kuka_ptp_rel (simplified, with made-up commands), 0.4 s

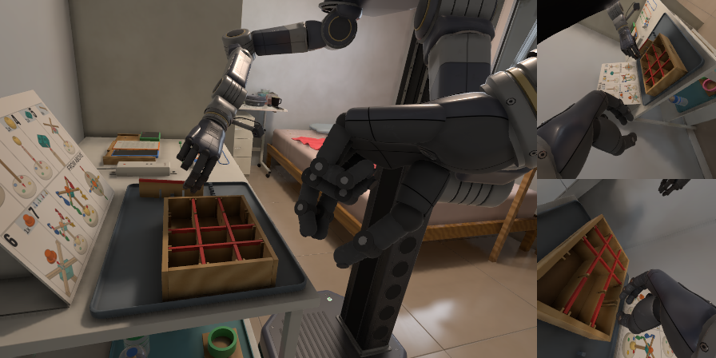R joints 18 74 -113 84 41 -20 6, 513 76 899, 47 5 -88, 7 99 10, 20, tips 15 30 124, 24 65 125, 6 64 125, -10 40 66, -21 39 60. L joints 66 45 -6 72 65 -115 -111, 422 501 1024, 50 0 -87, -29 94 -17, 20, tips 15 -29 124, 24 -64 125, 7 -65 125, -10 -40 66, -21 -39 60. Torso joints 649. Base. Camera 545 689 1150, -30 -89 -35, -96 28 10

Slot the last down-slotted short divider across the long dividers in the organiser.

R: PTP_REL {A1 9.93, A2 5.90, A3 -8.42, A4 1.42, A5 4.60, A6 9.33, A7 -2.68}
R: GRIP(21.1)
L: PTP_REL {A1 -0.02, A2 0.19, A3 0.04, A4 -0.03, A5 0.08, A6 -0.10, A7 0.17}
L: GRIP(20.4)
SET_torso({t1 -1.6})
